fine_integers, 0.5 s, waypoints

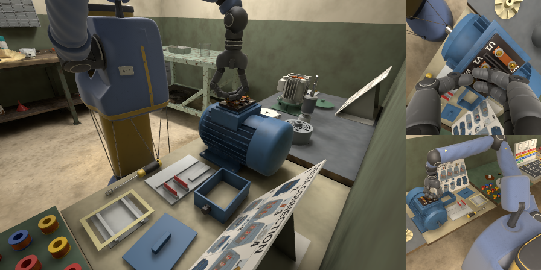R 654 145 265, 0 0 -100, 73 68 0, 0, tips 0 -11 159, 15 7 159, -15 12 160. Camera 1155 -418 534, -65 57 -51, 65 76 2
65435,14464,26451,-12473,-28805,48,0,0,-1148,15892,1517,683,15868,-1517,1151,16043

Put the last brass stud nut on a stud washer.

65271,14079,26750,-5131,-30988,-47,785,0,-1557,15900,1517,1331,15861,-1517,1535,16049
